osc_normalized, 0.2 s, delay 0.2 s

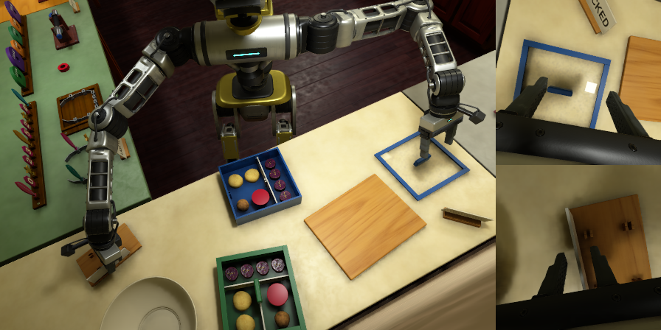R 605 -454 44, 26 -28 -93, -73 -68 0, 35. L 326 546 149, 31 16 -94, 46 -89 0, 86. Base. Camera 854 44 940, -54 -7 -84, 1 100 -9

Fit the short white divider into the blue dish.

[0.000, 0.000, 0.000, 0.000, 0.000, 0.000, 1.00, 0.000, 0.000, 0.000, 0.000, 0.000, 0.000, -0.56, 0.000, 0.000, 0.000]
